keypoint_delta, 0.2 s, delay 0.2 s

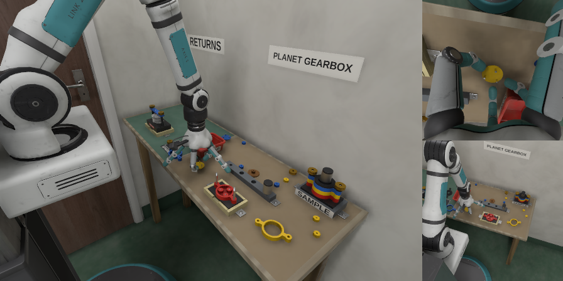R -57 494 679, 0 100 0, 19 0 98, 48, tips 0 -32 133, 113 -37 129, 18 26 133, -18 26 133, -113 -37 129. Base. Camera 511, -1 50 86, 100 2 0

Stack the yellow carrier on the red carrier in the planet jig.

R500508500504501517497501483t500510500i500500501m495493500r506491500l500500500 B500500500
